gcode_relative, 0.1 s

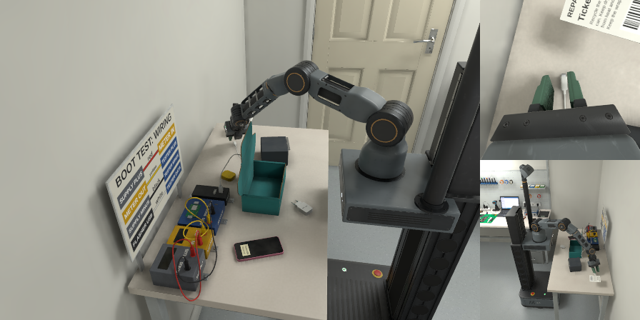R 629 -333 870, 28 -51 -81, -89 -46 -2, 27. Base. Camera 306 1020 1682, 18 -81 -56, -98 -19 -4

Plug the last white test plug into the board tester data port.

G91 G1 X-1.3 Y-0.2 Z-3.4 A0.1 B0.1 C-1.7 S26.6
